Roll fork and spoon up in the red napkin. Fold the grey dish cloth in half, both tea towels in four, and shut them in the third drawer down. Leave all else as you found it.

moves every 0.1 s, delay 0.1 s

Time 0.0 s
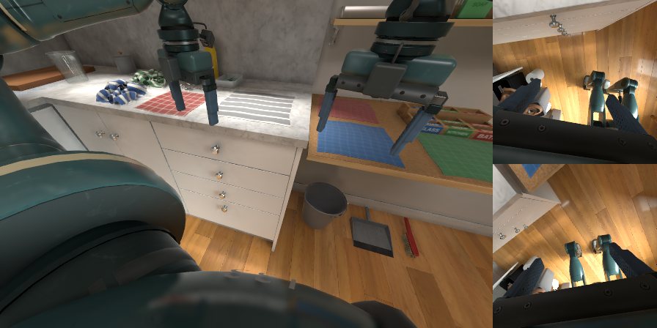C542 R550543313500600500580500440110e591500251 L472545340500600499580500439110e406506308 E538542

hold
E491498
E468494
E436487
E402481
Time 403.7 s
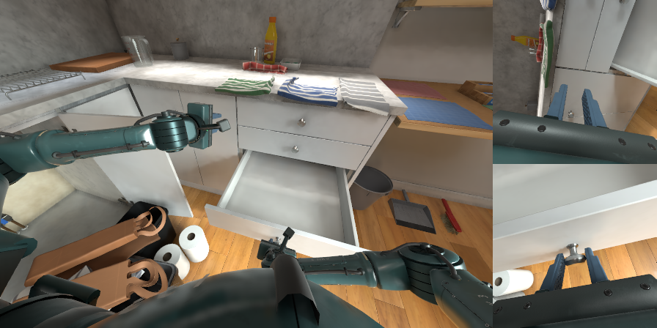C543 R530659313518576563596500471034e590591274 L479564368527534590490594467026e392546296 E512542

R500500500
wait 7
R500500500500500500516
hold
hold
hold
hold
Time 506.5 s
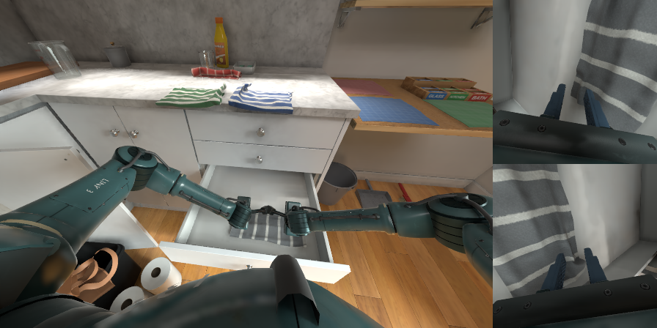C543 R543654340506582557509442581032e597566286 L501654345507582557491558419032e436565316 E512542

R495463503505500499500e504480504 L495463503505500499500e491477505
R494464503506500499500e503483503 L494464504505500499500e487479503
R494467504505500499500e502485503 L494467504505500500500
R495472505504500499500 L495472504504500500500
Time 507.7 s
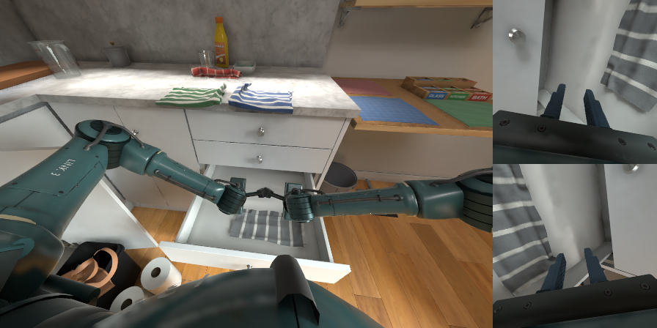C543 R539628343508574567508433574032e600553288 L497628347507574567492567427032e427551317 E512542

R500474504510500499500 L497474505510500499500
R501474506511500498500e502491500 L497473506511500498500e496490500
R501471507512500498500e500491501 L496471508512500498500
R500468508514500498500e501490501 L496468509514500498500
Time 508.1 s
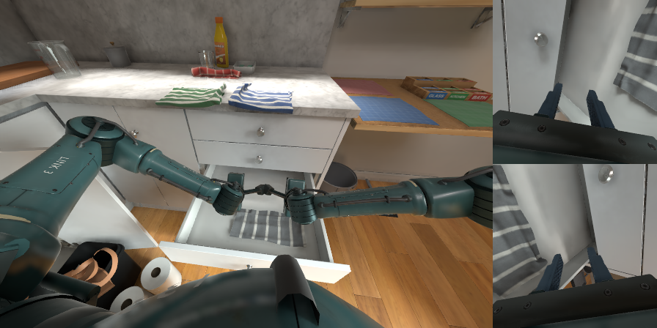C543 R539619345509564576507423564042e601551288 L495619349509564576493577436042e425548317 E512542

R500464510515500498500 L496464510515500498500
R499463511516500498500 L497462511516500498500
R500460512518500498500 L497460512517499498500
R500459512518500497500e498490502 L497458513518499498500e498488501
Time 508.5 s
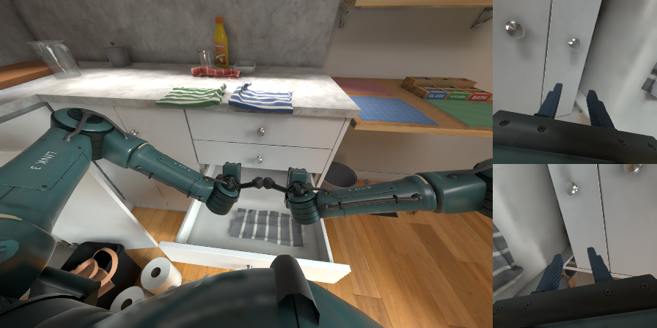C543 R539604349510546588505411546042e601547288 L494604354510546588495589454042e422544316 E512542

R500458513518500497500e497488503 L497457514519500498500e498488501
R499458514518500497500e497490502 L498459514519500498500e497490499
R500460516518500498500e497491502 L498461515518500498500e497491499
R500462516517500498500e496490504 L499462516517500498500e498491499
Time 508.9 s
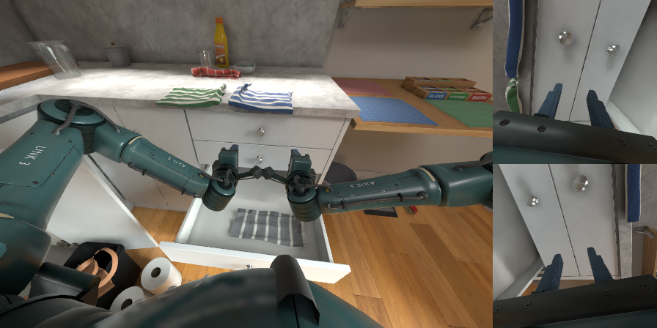C543 R539586354511521597502402521042e600543289 L492586359510520597498598480042e421539316 E512542

R500465516516500498500 L499464516515500498500e499490499
R499468515514500498500 L499467516514500498500e499491499
R500471514513500498500 L500471514513500498500e501493500
R499473513512500498500 L500475513512500499500
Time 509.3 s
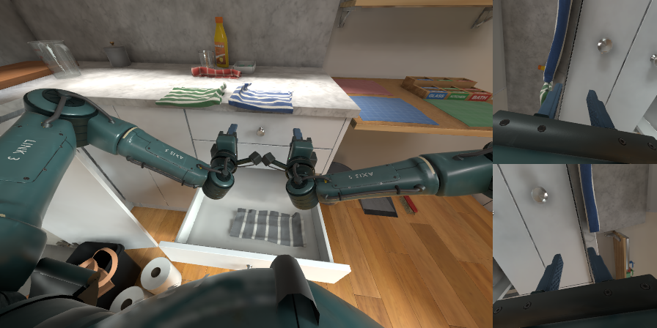C543 R538571361511497599500400497042e598539290 L492570366511497599501600503042e420535315 E512542

R500477512511500498500 L501477512511500499500
R500481511509500499500 L500481511509500499500
R500488507506500499500 L501488506506500499500
R499495502 L500495502
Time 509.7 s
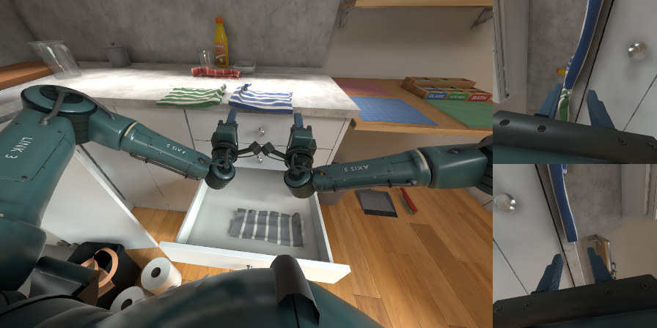C543 R538560367511480597498402480042e596537291 L492560372510480597502598520042e421534315 E512542

R500500500500500500500
hold
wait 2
R499501500
R497501501
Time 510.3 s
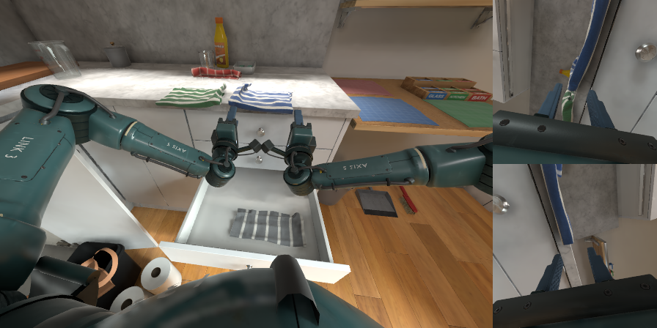C543 R538560367511479597497402479042e596537291 L492560372510479597503598521042e421534315 E512542

R495501501501500500500
R494501501 L501501501501500500500
R494501501
R494501502
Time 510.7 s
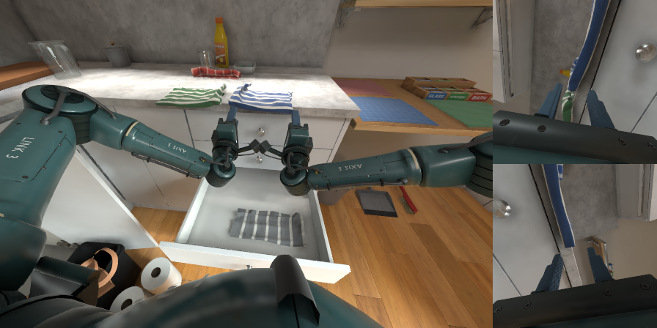C543 R536560367511478597498402479042e595538292 L492560372510478597502598521042e421534316 E512542

R494501502501500500500
R495501502 L501500501501500500500
R495501502 L501500502
R495501503501500500500
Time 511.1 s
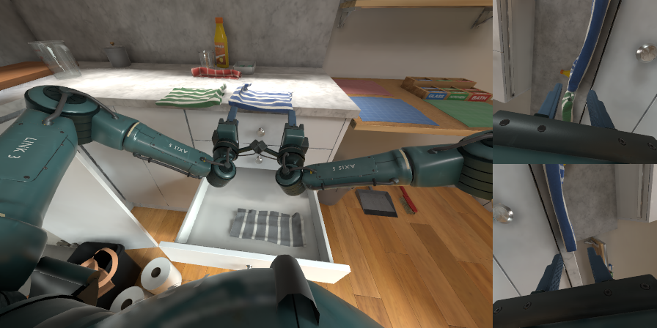C543 R533561368511478597498403478042e592540293 L492560373510477597502597522042e421534316 E512542

R494501503 L500500501
R495501502 L500501502501500500500e499504500
R495500502501500500500 L501500502e499507500
R495500503 L501500502501500500500e499506500
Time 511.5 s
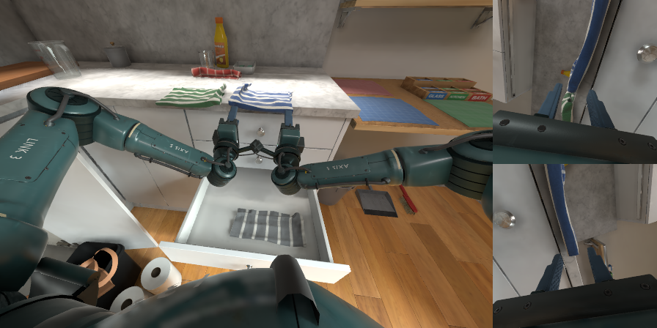C543 R531561369511477597498403477042e590540294 L492560373510477597502597523042e422535316 E512542

R495500503 L501499503e499503500
R496501503501500500500 L500500503501501500500e500502500
R496501504 L500500503e500502500
R496501504501500499500 L500501503501500500500e500504500
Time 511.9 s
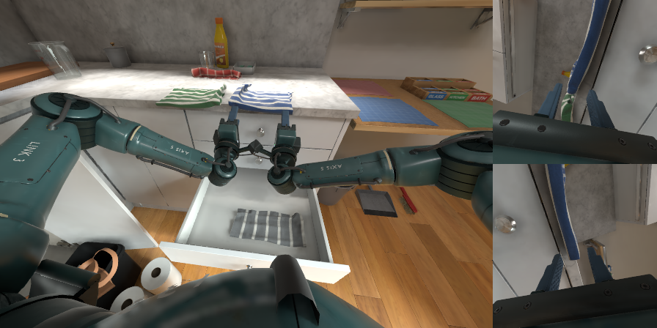C543 R529562370511475596498403475042e588542295 L493561375511475596503597525042e421537316 E512542

R496501505 L501500504e501503500
R497500505501500500500e495499503 L501500504501500500500e503500501
R498498505e495498502 L501498504502500500500e502499501
R499499505501500500500e497500501 L501500505
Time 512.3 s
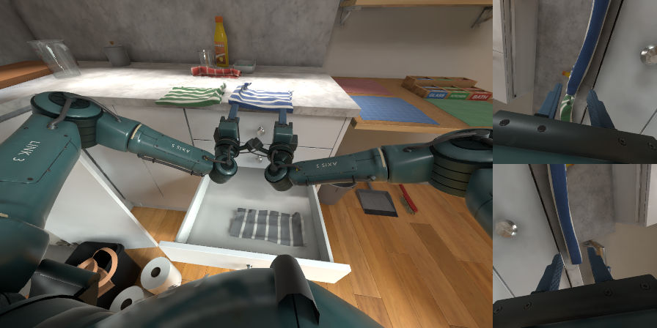C543 R528561372511474596497404474042e585542296 L493560376510474596503596526042e421537316 E512542

R500501506e497501501 L501501506
R500500506 L501499506
R501499506 L501499505
R501501505 L501500506
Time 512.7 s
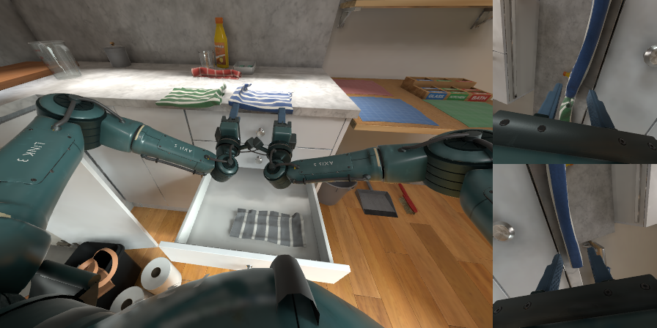C543 R527561375511473596497404473042e584542296 L493560379511473596503596527042e422538316 E512542

R501500505 L500499506
R501499506 L500499506499500500500
R501499506 L500499505
R501499506 L501498506
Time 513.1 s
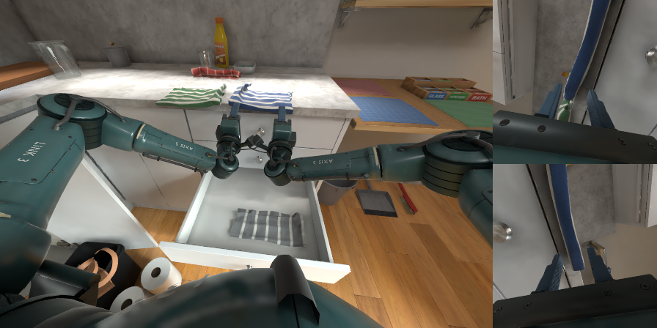C543 R528561377511473596497404473042e584542296 L493560381510474596503597526042e423538316 E512542

R501499505499500500500 L501498506
R500499505 L501499506
R500498506 L501499505
R500498506 L501499505499500500500
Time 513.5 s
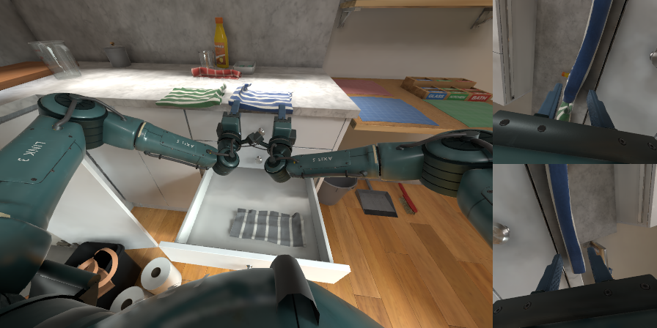C543 R528561380511474596497403474042e583542297 L494559384510474596503597526042e423537317 E512542

R501497505499500501500 L501498505498500500500
R501497504498499501500 L500497505
R501497504 L500497504499500500500
R501497504499500500500 L501498504498500500500
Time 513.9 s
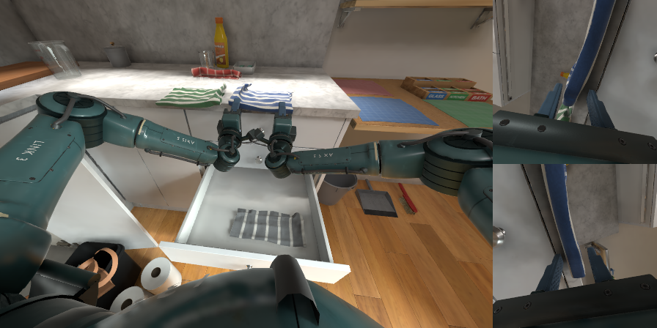C543 R528559382510476596498403476042e583541296 L494558386510476596503597524042e423537317 E512542

R500496505498500500500 L501498505
R500496505498500500500 L500497505499500501500
R501496504498500500500 L500497503498500501500
R501496502498500500500 L500496502
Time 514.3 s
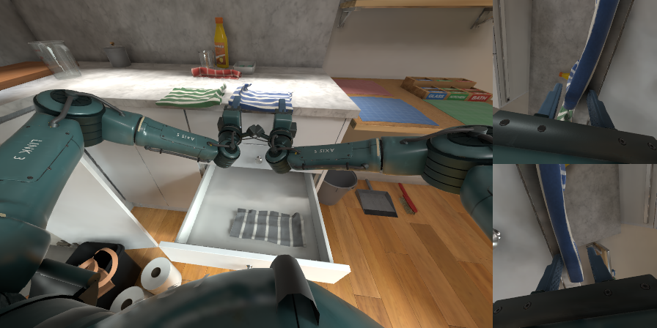C543 R528558384510478597498402478042e583540296 L494557388511478597502598522042e423536316 E512542

R500495501498500500500 L500496502498500500500
R500495502498500500500 L500496502497500500500
R501495502498500501500 L500496502497500500500
R501494502498500501500 L500496502498500500500
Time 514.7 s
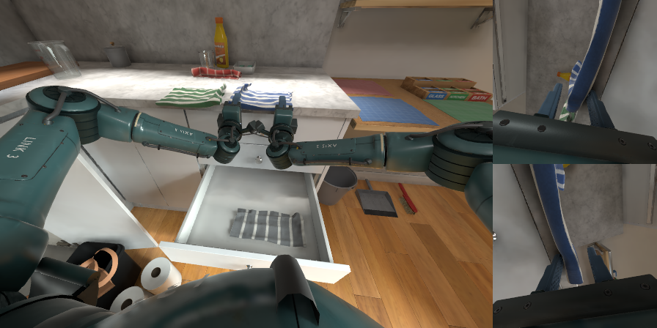C543 R529556385511481598498402481042e584538296 L494555388511482598502598518042e422534316 E512542

R500495501497500500500 L500496501498500501500e500492499
R499495501497500500500e501492499 L500495500497500501500
R500495500497500500500e501491499 L501495500497500500500
R500495500497500500500 L500496501497500500500
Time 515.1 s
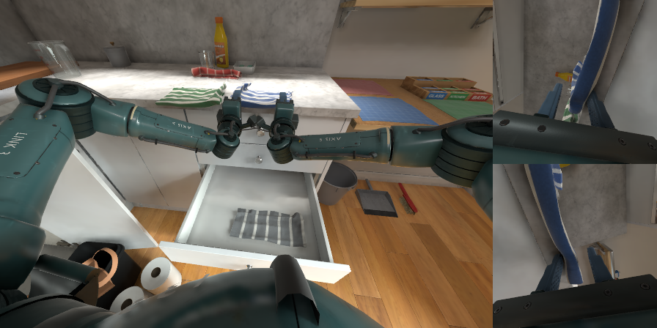C543 R529553385511485598499401485042e585536296 L494553389511485598501599515042e422531316 E512542

R500495501497500501500 L500496501497500500500
R500495501497500501500 L500495501497500500500
R500495502497500500500 L501496502497500501500
R500495503497500500500 L501496503497500501500
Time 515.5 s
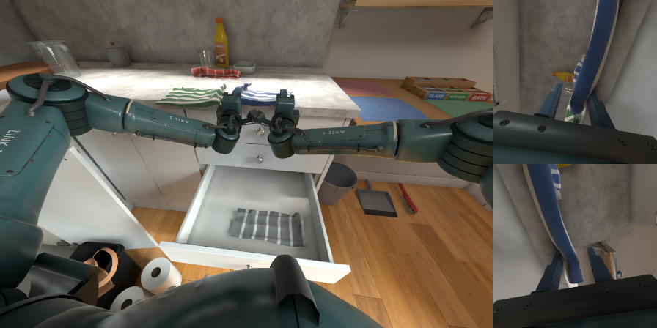C543 R529551386511490599499400490042e585533296 L494552389511490599501600510042e421529315 E512542

R501495503497500501500 L500495503497500500500
R501496502497500501500 L500495503497500500500
R500496503497500500500 L500496503497500500500
R500497504497500500500 L500497504497500500500
